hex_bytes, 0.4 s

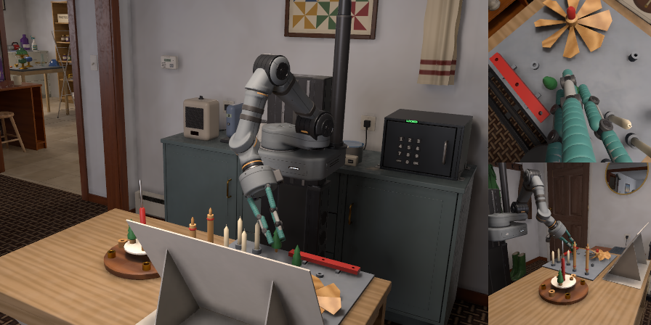R 102 571 1268, 32 74 -59, -59 -33 -74, 27. Base. Camera 675, 0 27 96, 100 -2 0

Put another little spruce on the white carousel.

715A1E4536EC75E982E2C800800800
